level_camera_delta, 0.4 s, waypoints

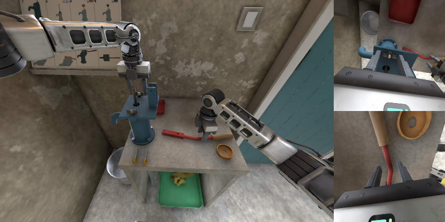R 165 452 343, 1 100 0, 9 0 -100, 44. L -120 270 432, 0 100 0, 100 0 -7, 48. Base. Head 3 41. Camera 494, 0 66 75, 100 0 0

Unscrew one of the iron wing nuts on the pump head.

R500500500500500500500 L500501500500500500460 B500500500 E500499
